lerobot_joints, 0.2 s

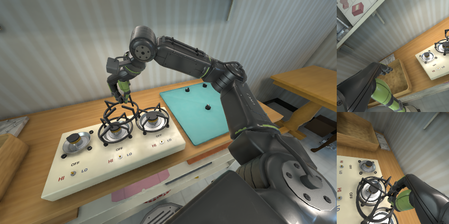R joints 96 40 -70 106 84 -78 32, 481 -78 1099, -1 4 -100, 80 60 2, 0, tips 15 39 123, 23 53 125, 6 53 124, -10 42 56, -22 41 51. L joints 27 122 18 102 122 -89 20, 304 389 1288, 0 0 -100, -100 0 0, 96, tips 15 12 123, 21 -106 124, 4 -106 125, -13 -107 122, -28 -104 102. Torso joints 387. Base. Head -32 43. Camera 92 -42 1362, 62 -38 -68, -52 -85 0
{"right_j1.pos": 96.3, "right_j2.pos": 40.0, "right_j3.pos": -69.9, "right_j4.pos": 106.3, "right_j5.pos": 83.6, "right_j6.pos": -77.8, "right_j7.pos": 32.1, "right_grip.pos": 0, "right_thumb_x.pos": 15.4, "right_thumb_y.pos": 39.4, "right_thumb_z.pos": 123.3, "right_index_x.pos": 23.2, "right_index_y.pos": 53.4, "right_index_z.pos": 125.0, "right_middle_x.pos": 6.3, "right_middle_y.pos": 53.1, "right_middle_z.pos": 124.3, "right_ring_x.pos": -9.8, "right_ring_y.pos": 42.0, "right_ring_z.pos": 56.0, "right_little_x.pos": -21.6, "right_little_y.pos": 40.9, "right_little_z.pos": 51.1, "left_j1.pos": 27.1, "left_j2.pos": 122.1, "left_j3.pos": 18.2, "left_j4.pos": 101.7, "left_j5.pos": 122.1, "left_j6.pos": -89.4, "left_j7.pos": 19.5, "left_grip.pos": 100, "left_thumb_x.pos": 15.0, "left_thumb_y.pos": 12.0, "left_thumb_z.pos": 123.1, "left_index_x.pos": 21.1, "left_index_y.pos": -105.6, "left_index_z.pos": 124.2, "left_middle_x.pos": 4.0, "left_middle_y.pos": -106.2, "left_middle_z.pos": 125.3, "left_ring_x.pos": -12.6, "left_ring_y.pos": -106.9, "left_ring_z.pos": 121.5, "left_little_x.pos": -28.1, "left_little_y.pos": -104.4, "left_little_z.pos": 102.2, "t1.pos": 387.5, "forward.pos": 0.0, "left.pos": 0.0, "turn_left.pos": 0.0, "pan.pos": -31.5, "tilt.pos": 43.0}

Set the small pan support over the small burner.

{"right_j1.pos": 96.8, "right_j2.pos": 29.5, "right_j3.pos": -71.8, "right_j4.pos": 99.3, "right_j5.pos": 79.7, "right_j6.pos": -76.5, "right_j7.pos": 35.7, "right_grip.pos": 0, "right_thumb_x.pos": 24.6, "right_thumb_y.pos": 89.3, "right_thumb_z.pos": 85.3, "right_index_x.pos": 17.1, "right_index_y.pos": 26.4, "right_index_z.pos": 108.3, "right_middle_x.pos": 3.6, "right_middle_y.pos": 27.3, "right_middle_z.pos": 106.4, "right_ring_x.pos": -9.9, "right_ring_y.pos": 42.2, "right_ring_z.pos": 55.9, "right_little_x.pos": -20.9, "right_little_y.pos": 40.1, "right_little_z.pos": 51.8, "left_j1.pos": 27.1, "left_j2.pos": 122.1, "left_j3.pos": 18.2, "left_j4.pos": 101.7, "left_j5.pos": 122.2, "left_j6.pos": -89.4, "left_j7.pos": 19.6, "left_grip.pos": 100, "left_thumb_x.pos": 15.0, "left_thumb_y.pos": 12.0, "left_thumb_z.pos": 123.1, "left_index_x.pos": 21.1, "left_index_y.pos": -105.6, "left_index_z.pos": 124.2, "left_middle_x.pos": 4.0, "left_middle_y.pos": -106.2, "left_middle_z.pos": 125.3, "left_ring_x.pos": -12.6, "left_ring_y.pos": -106.9, "left_ring_z.pos": 121.5, "left_little_x.pos": -28.1, "left_little_y.pos": -104.4, "left_little_z.pos": 102.2, "t1.pos": 387.5, "forward.pos": 0.0, "left.pos": -0.1, "turn_left.pos": 0.0, "pan.pos": -31.5, "tilt.pos": 43.0}
